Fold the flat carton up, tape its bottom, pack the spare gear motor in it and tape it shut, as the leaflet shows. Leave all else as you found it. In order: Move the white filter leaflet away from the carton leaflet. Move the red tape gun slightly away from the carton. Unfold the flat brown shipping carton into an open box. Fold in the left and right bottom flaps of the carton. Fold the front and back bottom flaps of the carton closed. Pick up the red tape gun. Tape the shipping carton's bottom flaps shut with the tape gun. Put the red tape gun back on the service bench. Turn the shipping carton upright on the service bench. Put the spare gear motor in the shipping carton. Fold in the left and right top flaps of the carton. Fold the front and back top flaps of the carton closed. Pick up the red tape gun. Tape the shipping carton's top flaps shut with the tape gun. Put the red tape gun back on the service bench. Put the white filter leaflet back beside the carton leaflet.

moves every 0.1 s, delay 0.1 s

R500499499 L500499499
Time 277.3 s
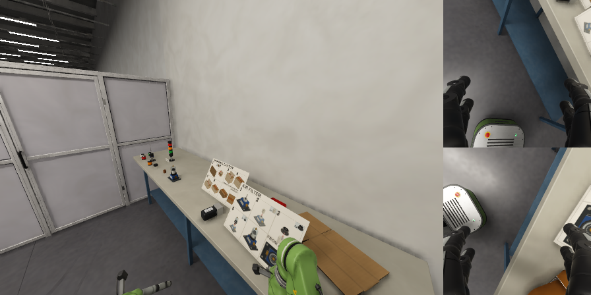C517 R543660331490598519534486593126t518426647i518574647m482574647r482426647e549639254 L440659329519580557591464520126t518574647i518426647m482426647r482574647e449659238 E495517

E491510
E468535
R500500499 E439568
E415593
E409600
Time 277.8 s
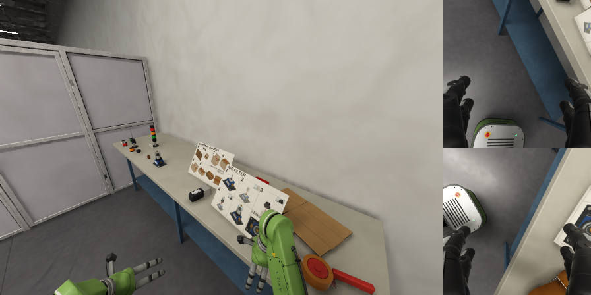C529 R522655338486598516516486598126t518426647i518574647m482574647r482426647e543634263 L421654316508580559586464537126t518574647i518426647m482426647r482574647e447654229 E484529

E423584
E452554
hold
hold
hold
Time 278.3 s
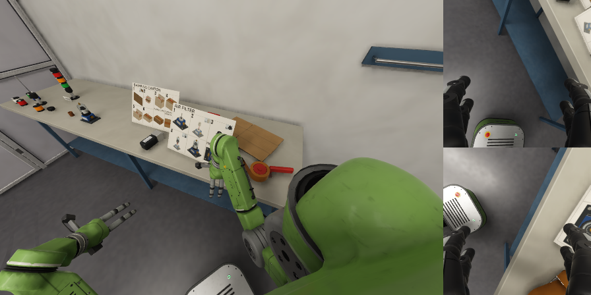C546 R492648342483598512490486598126t518426647i518574647m482574647r482426647e531627275 L401647294492580559573464558126t518574647i518426647m482426647r482574647e448647217 E469546

hold
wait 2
R501498499
R501494499e500495500 L501495499e500495500
R501487499e500488500 L501487499e500487500
R500480499e500480500 L501479499e499480501
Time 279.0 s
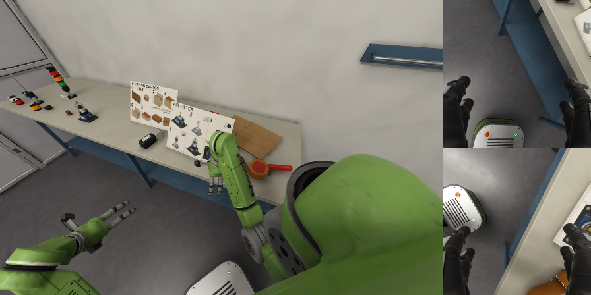C546 R492647342483598512489486598126t518426647i518574647m482574647r482426647e531627275 L400647294492580559573464559126t518574647i518426647m482426647r482574647e448647216 E469546

R500474499e500475501 L500473499e498477502
R501472499e500474501 L500472499e497476502
R501474499e500475500 L500474499e499476501
R501476499e500476500 L501476499e500476500
R500475499e500476500 L501475499e500476500
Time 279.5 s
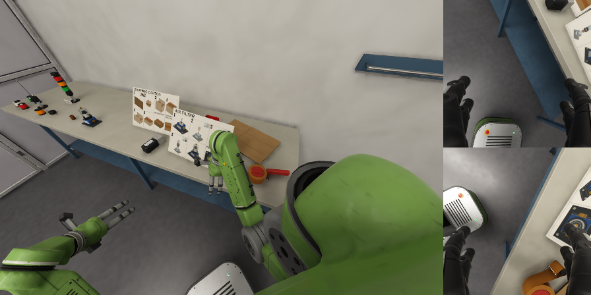C546 R491646342482598512489486598126t518426647i518574647m482574647r482426647e531627276 L400646294492580559573464559126t518574647i518426647m482426647r482574647e447648217 E469546

R501475500e500476500 L501475499e500476500
R501475500e500476500 L501476500e500476500
R501479499e500479500 L501479500e502477499
R500485499e500485499 L500485499e503480497
R500493499
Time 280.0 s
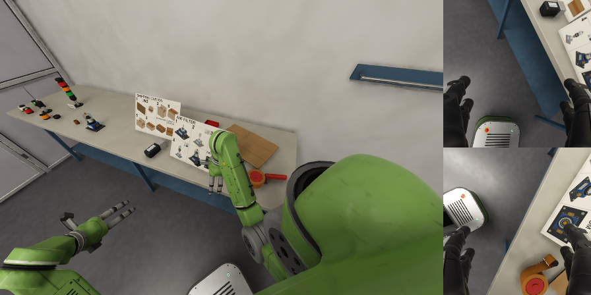C546 R492647342483598512489486598126t518426647i518574647m482574647r482426647e531627276 L400646294492580559573464559126t518574647i518426647m482426647r482574647e448647217 E469546

L500498499
hold
hold
hold
hold
hold
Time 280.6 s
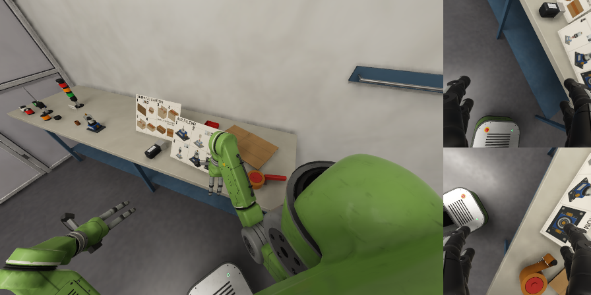C546 R491647342483598512489486598126t518426647i518574647m482574647r482426647e531627275 L400647294492580559573464559126t518574647i518426647m482426647r482574647e448646216 E469546

R502500499501498499500
R502502499502496498500
R503503499502494496500
R504503499503492495500
R505504499504490494500
R506506499505487492500e500503496
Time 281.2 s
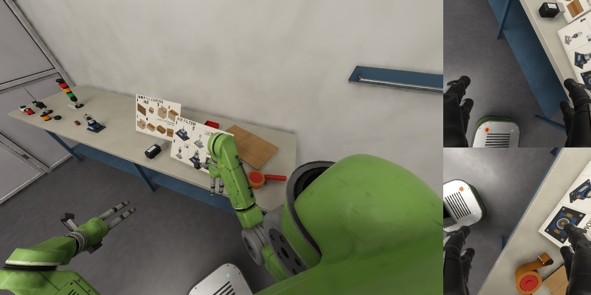C546 R492649342486598514481484597126t518426647i518574647m482574647r482426647e531627274 L400647294492580559573464559126t518574647i518426647m482426647r482574647e448646216 E469546

R506506499505485490500e499503497
R507505499505483489500e500504497 Le499500501
R508505499505481488500e500503495
R509506500505479486500e501504495 Le500499500
R510506500505477483500e501503493
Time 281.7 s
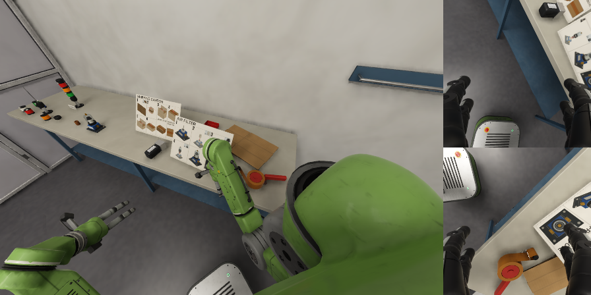C546 R496651342499598520452482586126t518426647i518574647m482574647r482426647e532628272 L400646294492580559573464559126t518574647i518426647m482426647r482574647e448646217 E469546

R511504500505476482500e502504494
R512503500505473480500e503505493 Le499500501
R513501500504471478500e503506492 Le499499501
R513499500503470476500e504504492 Le500498500
R513497500503469473500e505504492 Le501498500
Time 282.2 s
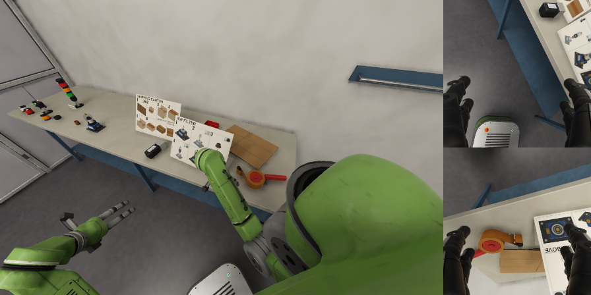C546 R502653343519593533415499553126t518426647i518574647m482574647r482426647e533630269 L400646294492580559573464559126t518574647i518426647m482426647r482574647e448646217 E469546

R512494501502468471500e506505492 Le501498499
R512491501501467468500e506504492 L501499499
R511488501500467466500e507505492 Le500499500
R510485501499467463500e509505492
R508480501498468460500e509505493 Le500499500
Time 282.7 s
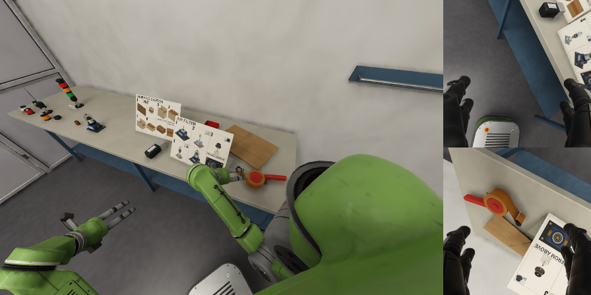C546 R509649344540575552412547500126t518426647i518574647m482574647r482426647e536633264 L400646294492580559573464559126t518574647i518426647m482426647r482574647e448645216 E469546

R507475500498469456500e511504493 Le500498500
R504470500498470452500e512504493 Le501498500
R500463500498471448500
R494452500501472442500
R484438501506475437500
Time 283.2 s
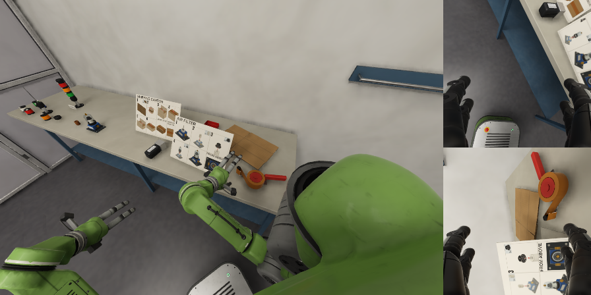C546 R511634346551540576483592463126t518426647i518574647m482574647r482426647e542634261 L400646294492580559573464559126t518574647i518426647m482426647r482574647e449645216 E469546

R472430503513480441500
R462431507519484455500
R456439511522484471500
R453445513522483482500
R452451514520481490500
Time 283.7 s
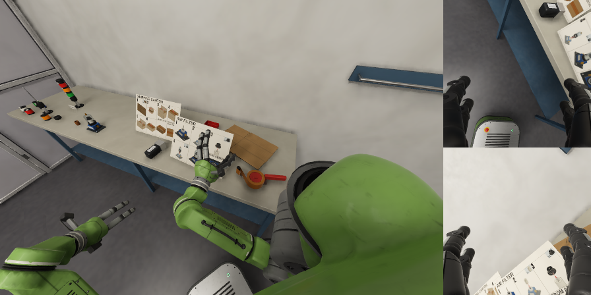C546 R496600349532480593569571492126t518426647i518574647m482574647r482426647e543633261 L400646294492580559573464559126t518574647i518426647m482426647r482574647e448645216 E469546

R450456515518478494500
R449460514515475496500
R449464511513473496500
R449469508510472496500e488495508
R449475506508472495500e488492509
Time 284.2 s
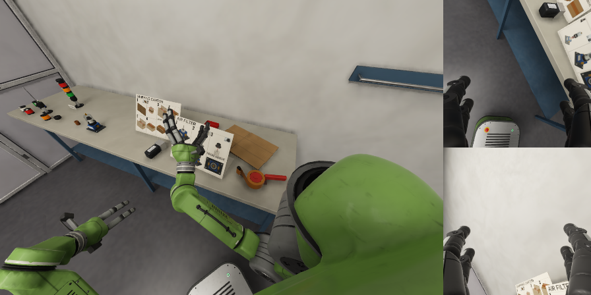C546 R468577356494451587572558538126t518426647i518574647m482574647r482426647e535633265 L400646294492580559573464559126t518574647i518426647m482426647r482574647e449645216 E469546

R450479503506471495500e489490509 Le499503502
R452484500503471494500
R455490498501471492500
R459493496499471491500
R464499494497472490500
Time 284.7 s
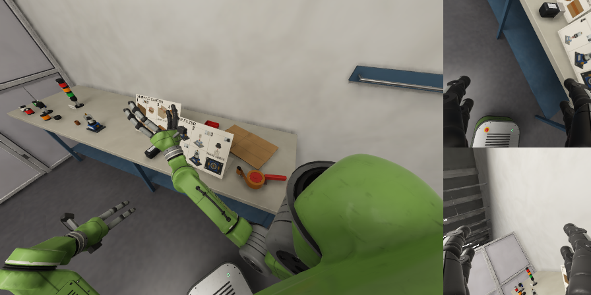C546 R441568357450446568550546573126t518426647i518574647m482574647r482426647e529630270 L400646294492580559573464559126t518574647i518426647m482426647r482574647e448646216 E469546

R468503493495474489500e494486511
R473508492494475487500e494488512
R478512492492477486500e494488513 Le500501501
R484515491491479485500e494489513
R489517492491480484500
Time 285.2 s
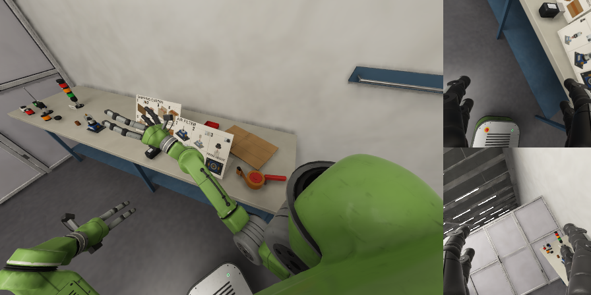C546 R423572353416464542524544586126t518426647i518574647m482574647r482426647e525625276 L400647294492580559573464559126t518574647i518426647m482426647r482574647e449646216 E469546

R494518492492482483500
R498520492493484482500
R502521493494486481500e495488514
R506520495495488481500e495490516
R510520496497489481500
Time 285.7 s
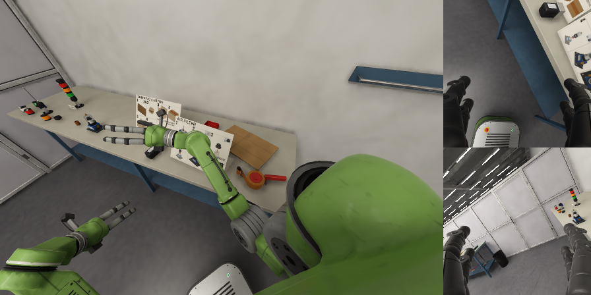C546 R419583348402496517513550586126t518426647i518574647m482574647r482426647e523619282 L400647294492580559573464559126t518574647i518426647m482426647r482574647e449646216 E469546

R512520497499490481500
R515519498500491482500
R518518499500492482500
R520516500501492482500e496489514
R521515502502493483500e496491515
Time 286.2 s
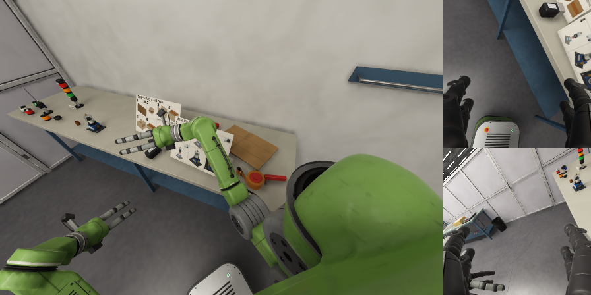C546 R425595346404528501514548587126t518426647i518574647m482574647r482426647e522614288 L400647294492580559573464559126t518574647i518426647m482426647r482574647e449646216 E469546

R522514504503494484500e497492514
R522512505503495485500
R522511505503495486500
R523509505503496487500
R523508505503497488500
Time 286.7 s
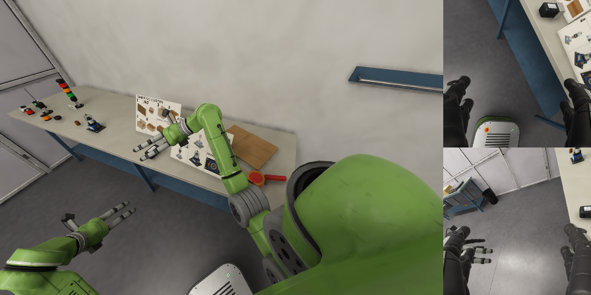C546 R437603348415552493517540590126t518426647i518574647m482574647r482426647e521609294 L400647293492580559573464559126t518574647i518426647m482426647r482574647e449646216 E469546

R521506506503497489500e499492508
R519506506503498490500e498495509
R517505506502498491500e499495508
R516504505502499492500e499494506
R514503505502499493500
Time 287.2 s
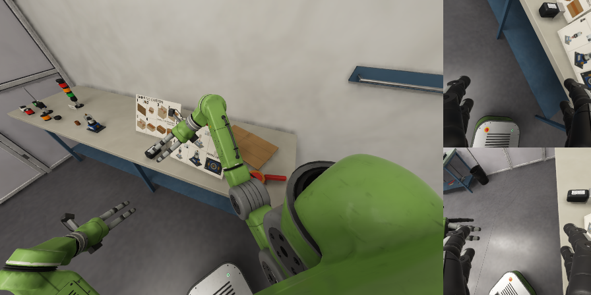C546 R447607352426567492520532593126t518426647i518574647m482574647r482426647e521605297 L400647294492580559573464559126t518574647i518426647m482426647r482574647e449646216 E469546

R512502503502499494500
R509501502502499496500
R507500501501500497500
R505500500501500498500
R502499500
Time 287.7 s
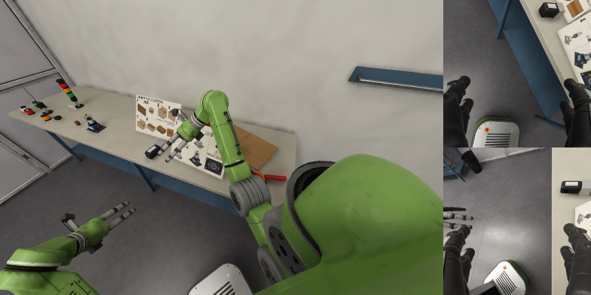C546 R453608354433574494521527594126t518426647i518574647m482574647r482426647e522603298 L400647293492580559573464559126t518574647i518426647m482426647r482574647e449646216 E469546

hold
hold
hold
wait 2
R501499497
hold
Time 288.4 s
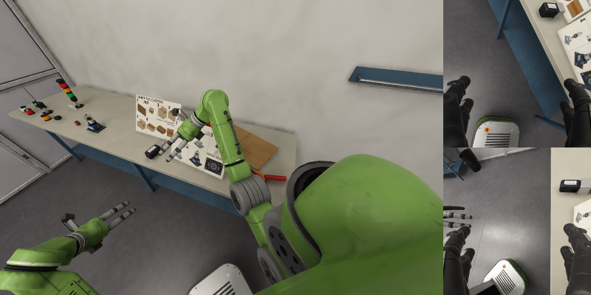C546 R453608354434575494521527594126t518426647i518574647m482574647r482426647e521603298 L400647293492580559573464559126t518574647i518426647m482426647r482574647e449646216 E469546

R501499498
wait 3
L498500499500499500500
L494501498500497501500
L488503496499494502500
L482504494499490503500
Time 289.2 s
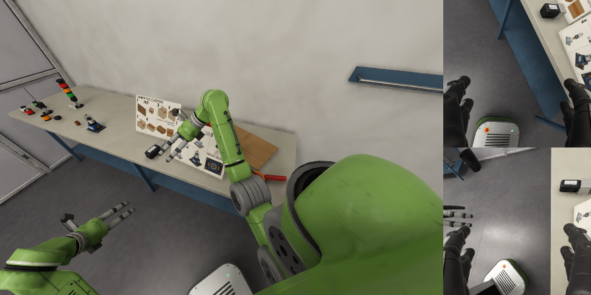C546 R453608354434575494521527594126t518426647i518574647m482574647r482426647e522603298 L399648293491580559572465560126t518574647i518426647m482426647r482574647e449646216 E469546

L476505493498487504500
L471505491498485506500
L466505488499483507500
L462504485500480509500
L458502482500478510500e503499497
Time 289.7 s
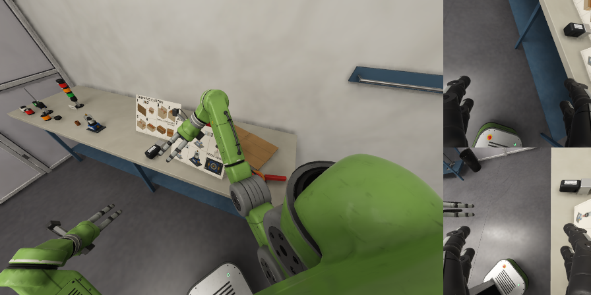C546 R453608354434575494521527594126t518426647i518574647m482574647r482426647e522603298 L385650289472580552559471576126t518574647i518426647m482426647r482574647e449647216 E469546

L455499480500476512500
L453496477501475514500
L452493474503475516500
R501499499 L453488472504476518500
L455482472505477521500
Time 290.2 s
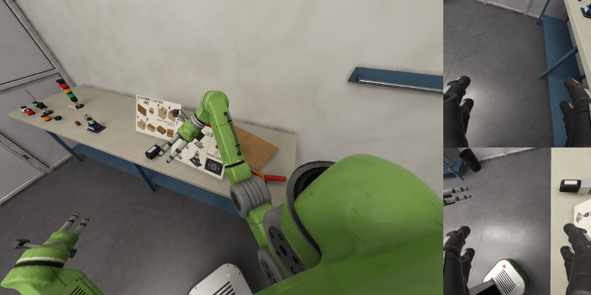C546 R453609354434575494521526594126t518426647i518574647m482574647r482426647e522603298 L361650279438570535528479594126t518574647i518426647m482426647r482574647e449648215 E469546

L458477473507479523500
L462473476508482525500
L467469480509486527500
L474466486509491528500
L481465493510496528500
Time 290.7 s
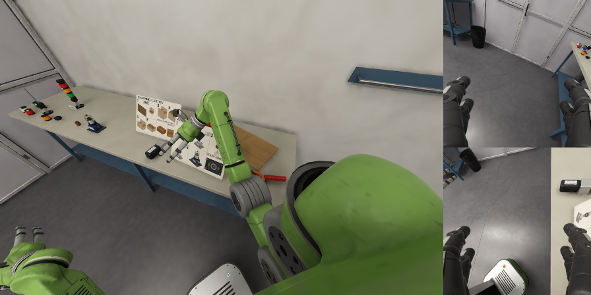C546 R453609354434575494521526594126t518426647i518574647m482574647r482426647e522603298 L339638266408536515505472596126t518574647i518426647m482426647r482574647e451649214 E469546

L488466502510502527500
L495469512509508525500
L502473520508513523500
L507476526506517521500
L509476531504521519500
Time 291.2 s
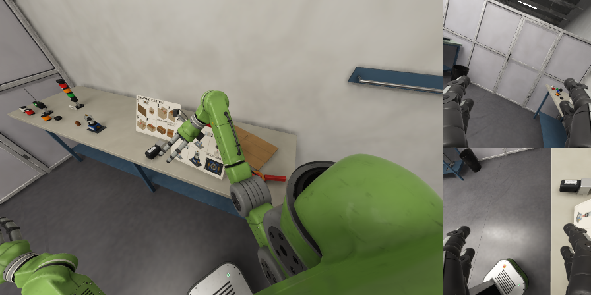C546 R453609354434575494521526594126t518426647i518574647m482574647r482426647e522603298 L333620270404488526528462588126t518574647i518426647m482426647r482574647e453651212 E469546

L511478534502524516500
L514486534499526512500
L518497534496527507500e500456500
L524509539491531503500
L529524544486536497500
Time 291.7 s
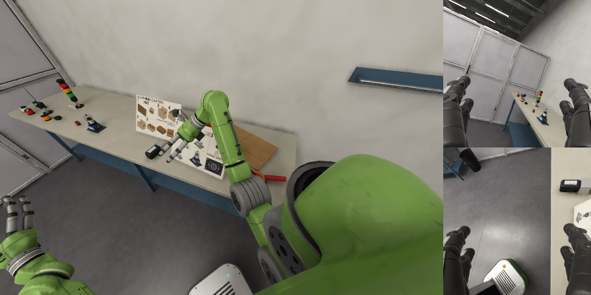C546 R454609354434575494521527594126t518426647i518574647m482574647r482426647e522603298 L337612284420469552560470574126t518574647i518426647m482426647r482574647e453645212 E469546

L526539534484531491500
L519541520483524490500
L511536508480519492500
L502526496478516496500
L496517485477512499500
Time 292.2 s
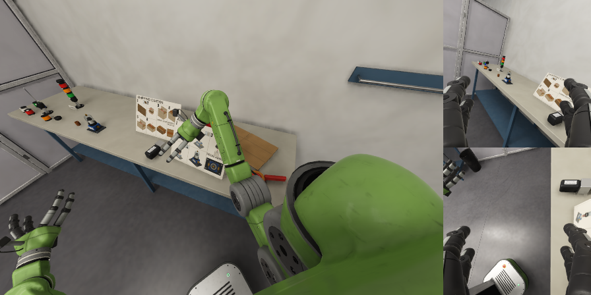C546 R453609354434575494521527594126t518426647i518574647m482574647r482426647e522603298 L349629300453495588587477544126t518574647i518426647m482426647r482574647e449631214 E469546

L493514477476510500500
L493515471476508499500
L492516467477506498500
L493516464477504497500
L494513461478503496500
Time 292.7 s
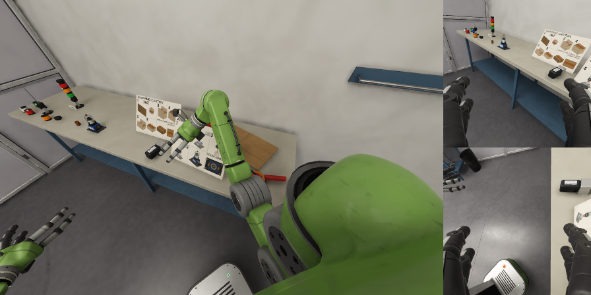C546 R453609354434575494521526594126t518426647i518574647m482574647r482426647e522603298 L346639289469532589593492535126t518574647i518426647m482426647r482574647e441624215 E469546

L495512459479502496500
L496510459481501496500
L497508461482500496500
L499505463484499496500
L500504467486499497500
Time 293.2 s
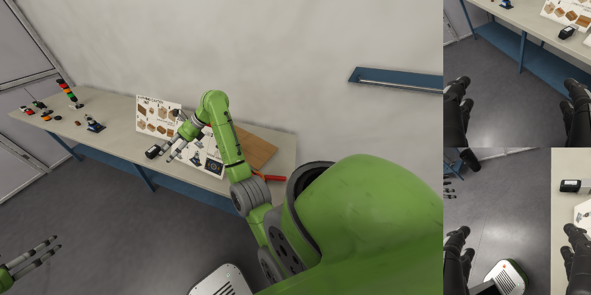C546 R454609354434575494521526594126t518426647i518574647m482574647r482426647e522603298 L344647268475563573594498535126t518574647i518426647m482426647r482574647e435619214 E469546

L501503471488499497500
L501502476490499497500
L501500481493499498500
L501499487495500499500
L502500493
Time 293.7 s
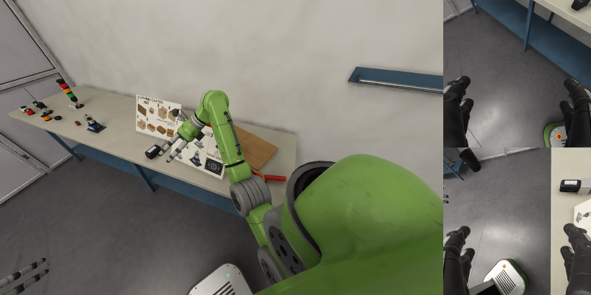C546 R453609354434575494521526594126t518426647i518574647m482574647r482426647e522603298 L343649253477577559593500537126t518574647i518426647m482426647r482574647e434615213 E469546

hold
hold
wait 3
L501498499
L502498499
hold
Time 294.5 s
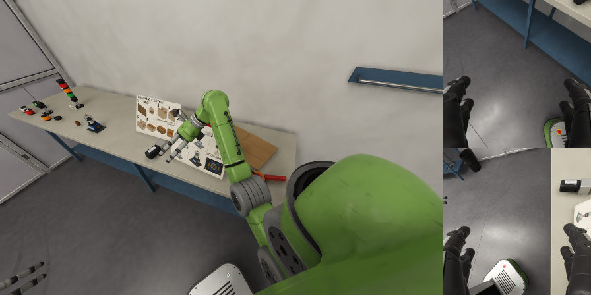C546 R453609354434575494521526594126t518426647i518574647m482574647r482426647e522603298 L344649251477579557593500537126t518574647i518426647m482426647r482574647e433615213 E469546

hold
hold
B501501499
B506503492
B514507482
B524512469
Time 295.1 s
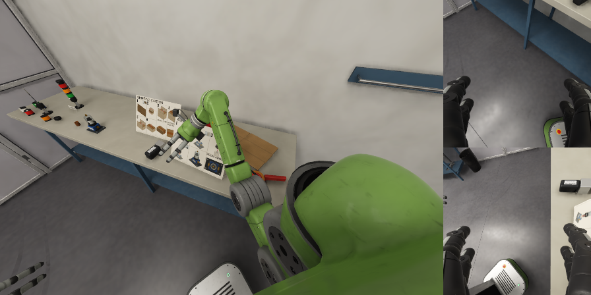C546 R453609354434574494521526594126t518426647i518574647m482574647r482426647e521603299 L344649251477579557593500537126t518574647i518426647m482426647r482574647e433615213 E469546

B532517458
B541521447
B547524439
B553526433
B556527428
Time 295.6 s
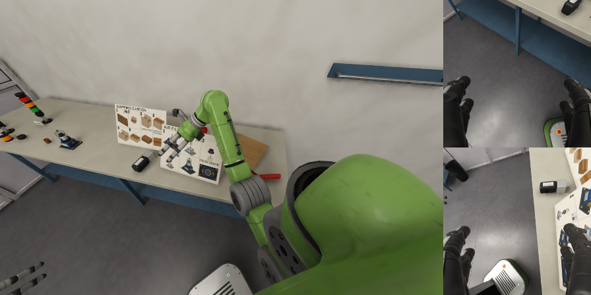C546 R453609354434574494521526594126t518426647i518574647m482574647r482426647e521603299 L343649252477579558593500537126t518574647i518426647m482426647r482574647e433615214 E469546

B559528425
B559528423
B559528424
B556527428
B552526433
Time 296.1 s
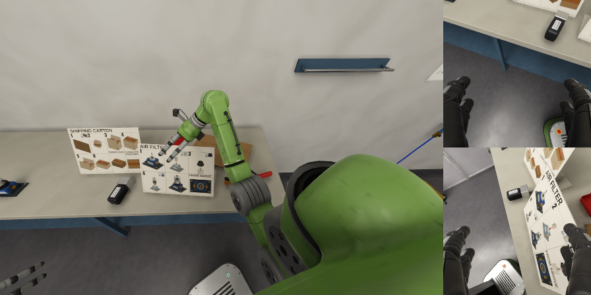C546 R454609354434575494521526594126t518426647i518574647m482574647r482426647e522603299 L344649252478579557593500537126t518574647i518426647m482426647r482574647e434615213 E469546

B546523441
B539520449
B531516459
B522512470
B513507483
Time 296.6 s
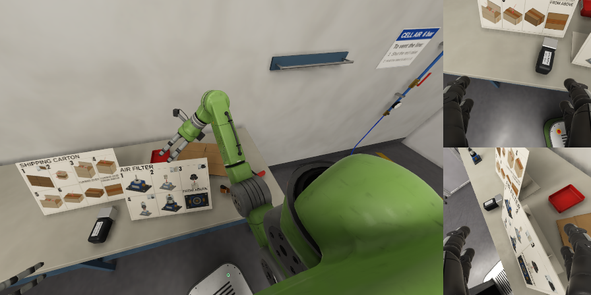C546 R454609353434575494521527594126t518426647i518574647m482574647r482426647e524603297 L345649251478579557593500537126t518574647i518426647m482426647r482574647e436615212 E469546

hold
hold
hold
hold
hold
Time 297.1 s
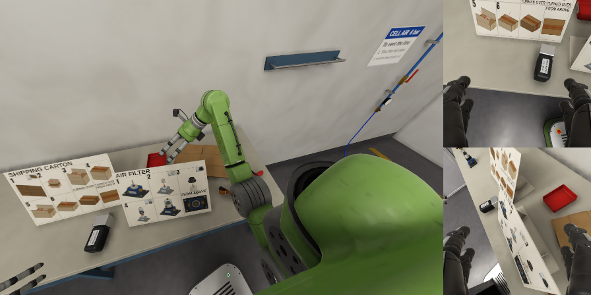C546 R454609354434574494521526594126t518426647i518574647m482574647r482426647e522603298 L344649251477579558593500537126t518574647i518426647m482426647r482574647e434615213 E469546

hold
hold
hold
hold
hold
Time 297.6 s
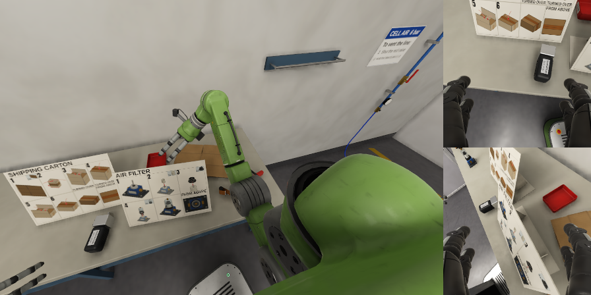C546 R454609354434575494521527594126t518426647i518574647m482574647r482426647e522603298 L344649251477579557593500537126t518574647i518426647m482426647r482574647e434615213 E469546

hold
hold
hold
hold
R500501500500499500500t500501500i500499500m500499500r500501500 Lt500499500i500501500m500501500r500499500
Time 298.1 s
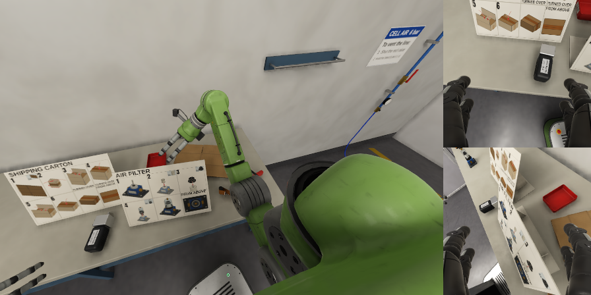C546 R453609354434575494521526594126t518426647i518574647m482574647r482426647e522603298 L344649251477579557593500537126t518574647i518426647m482426647r482574647e433615213 E469546

R500502500499498501500t500507500i500493500m500493500r500507500 Lt500493500i500507500m500507500r500493500
R498504501498497501500t500512500i500488500m500488500r500512500 Lt500488500i500512500m500512500r500488500
R497505502497497501500t500511500i500489500m500489500r500511500 Lt500489500i500511500m500511500r500489500
R495507503497496501500t500509500i500489500m500489500r500511500 Lt500491500i500511500m500511500r500489500
R495508503497495502500t500506500i500489500m500489500r500511500 Lt500494500i500511500m500511500r500489500
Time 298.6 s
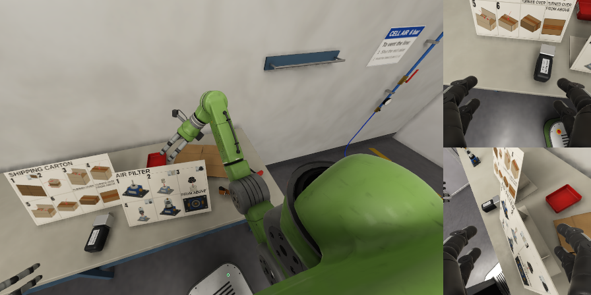C546 R452611355433574490518529594109t518437647i518562647m482562647r482438647e521603300 L344649251477579557593500537109t518563647i518437647m482437647r482563647e433615213 E469546

R495508503497495502500t500505500i500489500m500489500r500511500 Lt500496500i500511500m500511500r500489500
R496508502497495502500t500505500i500489500m500489500r500511500e496501510 Lt500495500i500511500m500511500r500489500
R496508502496495501500t500507500i500489500m500489500r500511500e495501510 Lt500493500i500511500m500511500r500489500
R496508502496495501500t500508500i500489500m500489500r500511500e495500510 Lt500492500i500511500m500511500r500489500
R495507503497495501500t500508500i500489500m500489500r500511500e495498510 Lt500491500i500511500m500511500r500489500
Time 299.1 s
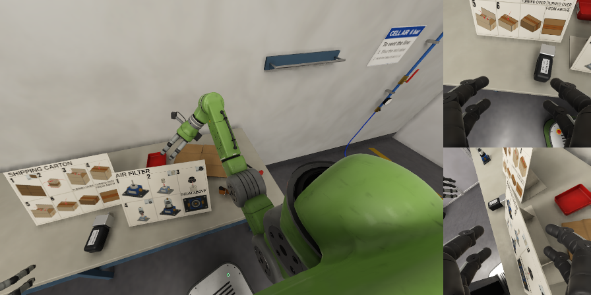C546 R449615356433571479508535593083t518447647i518546647m482546647r482454647e519602305 L344649251477579557593500537083t518553647i518454647m482454647r482546647e434615213 E469546

R495508503497495502500t500509500i500488500m500488500r500512500e495499510 Lt500491500i500512500m500512500r500488500
R495508503497495502500t500509500i500495500m500495500r500505500e495499510 Lt500491500i500512500m500512500r500488500
R495509503497496502500t500508500i500495500m500495500r500505500e495499511 Lt500492500i500505500m500505500r500495500
R495508503497496501500t500511500i500497500m500497500r500503500e495498510 Lt500489500i500505500m500505500r500495500
R495508502497495501500t500504499i500491498m500491498r500509498e494497510 Lt500495499i500502499m500502499r500498499
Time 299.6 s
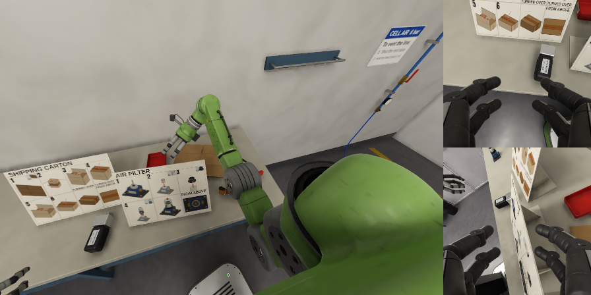C546 R446619357434568469499541591057t518461647i518534647m482534647r482466647e517602310 L344649251477579557593500537054t518539647i518470647m482470647r482530647e434615213 E469546

R495507502497495502500t500515496i500475492m500475492r500525492e494497511 Lt500491498i500516496m500516496r500484496
R495508502496495502500t500502500i500498500m500498500r500502500e494497511 Lt500497500i500501500m500501500r500499500
R495508502496495501500t500500501i500507502m500508502r500492502e494497511 Lt500496499i500505499m500505499r500495499
R495508503497496501500 Lt500499501i500493502m500493502r500507502
R496511502498496501500i500507501
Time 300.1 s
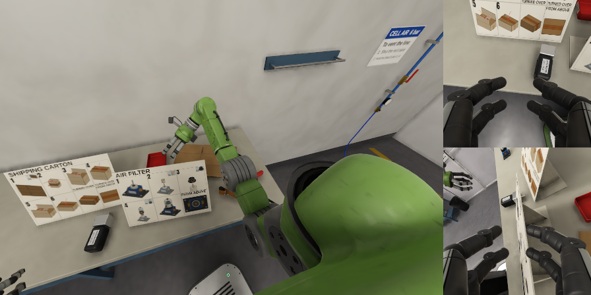C546 R443624359436564458490547588037t518471646i518524646m482524646r482476646e514600316 L344649251477579557593500537037t518529646i518477646m482477646r482523646e434615213 E469546

R496514501498496501500m500502500r500498500
R498519500498497501500 Li500498500m500498500r500502500
R500523500
R501522500
R501515500
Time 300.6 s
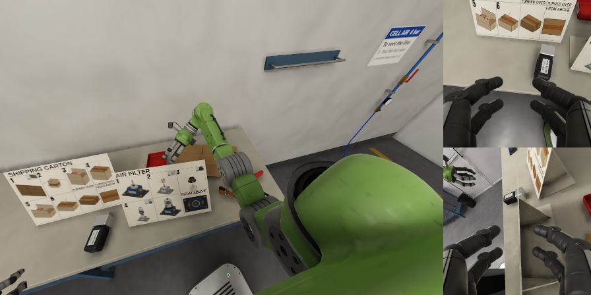C546 R441632359437561452484550585045t518469647i518530647m482530647r482470647e512601320 L344649251477579557593500537041t518528647i518472647m482472647r482528647e434615213 E469546

R501507499
hold
hold
hold
R498502497
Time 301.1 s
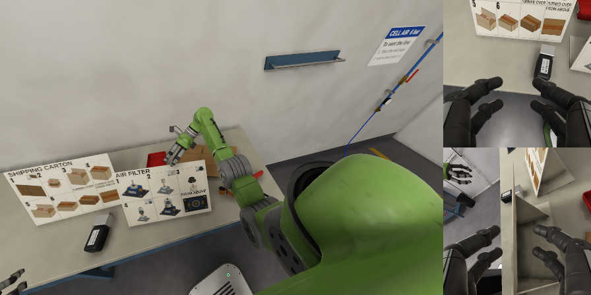C546 R441636360437561452484550585045t518469647i518530647m482530646r482470647e512603319 L344649251477579557593500537041t518528647i518472647m482472647r482528647e434615213 E469546

R495506494t500503500i500497500m500497500r500503500
R490511490t500504499i500495499m500495499r500505499
R487514488t500515496i500478494m500478494r500522494
R485514487t500503500i500497500m500497500r500503500
R486514488t500511497i500485496m500486496r500514496
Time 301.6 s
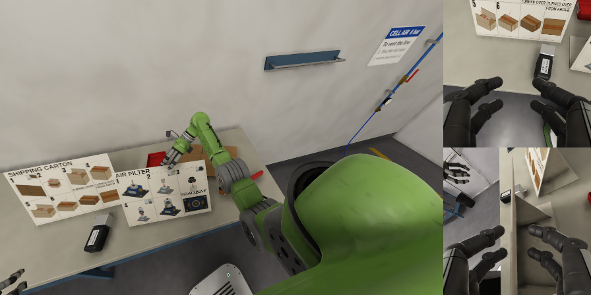C546 R436641356437561452484550585023t518479645i518518644m482518644r482482644e510606317 L344649251477579557593500537041t518528647i518472647m482472647r482528647e434615213 E469546

R487513488t500495502i500508503m500508503r500491503
R488512489t500499501i500502502m500502502r500498502
R491509492t500500503i500501503m500501503r500495503
R495505495t500503501i500497501
R499502497t500504500i500495500m500495500r500499500
